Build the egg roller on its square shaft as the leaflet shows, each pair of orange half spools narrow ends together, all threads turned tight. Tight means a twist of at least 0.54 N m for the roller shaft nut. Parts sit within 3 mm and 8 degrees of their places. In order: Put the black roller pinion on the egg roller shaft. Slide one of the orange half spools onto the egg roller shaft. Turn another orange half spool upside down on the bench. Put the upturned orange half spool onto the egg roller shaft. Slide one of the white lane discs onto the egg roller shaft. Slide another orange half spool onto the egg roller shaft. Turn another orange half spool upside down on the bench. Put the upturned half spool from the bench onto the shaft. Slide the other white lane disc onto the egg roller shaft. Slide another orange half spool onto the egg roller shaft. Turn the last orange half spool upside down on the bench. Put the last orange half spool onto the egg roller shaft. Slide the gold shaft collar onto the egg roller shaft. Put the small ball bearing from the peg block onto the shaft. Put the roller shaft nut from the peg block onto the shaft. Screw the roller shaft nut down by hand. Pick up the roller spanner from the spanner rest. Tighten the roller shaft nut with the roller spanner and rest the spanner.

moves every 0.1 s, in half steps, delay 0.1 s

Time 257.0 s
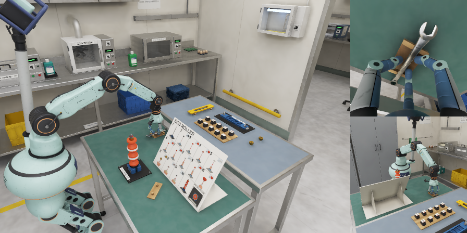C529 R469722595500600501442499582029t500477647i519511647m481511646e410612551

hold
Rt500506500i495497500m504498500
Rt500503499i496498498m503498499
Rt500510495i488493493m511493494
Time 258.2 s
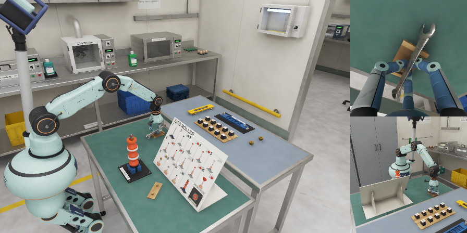C529 R469723595500600500442500581001t500490644i507504643m492504643e410612552

Ri501501501m499501501
hold
hold
Rt500501500
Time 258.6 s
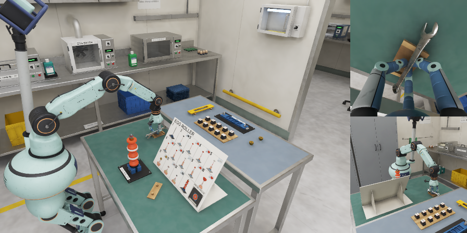C529 R469723595500600500442500581005t500489645i508505645m491506644e410612552

R500498500
R500496500t500500501i501500501m499500501
R500494500
R500494500
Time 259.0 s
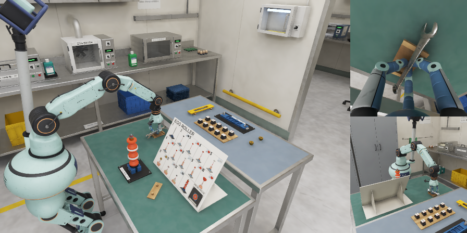C529 R469722595500600500442500581006t500489646i509505645m490506645e410612551

R500496500
hold
hold
R500502500
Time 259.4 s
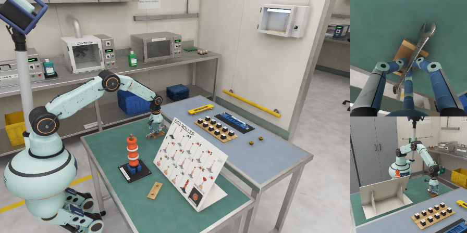C529 R469722595500600500442500581007t500489647i510506646m490506646e410612551

R500506500
Rm500500501
hold
Rt500499500i502501501m499501501
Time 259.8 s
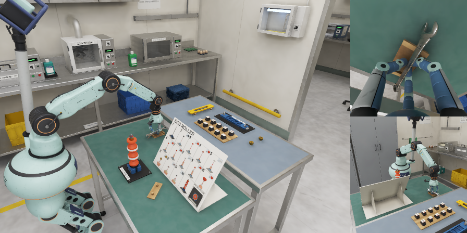C529 R469723595500600500442500581007t500489647i510506646m489506646e410612551

Rt500496500i504502501m497502500
Rt500494500i505503501m496502500
hold
Rm498501500
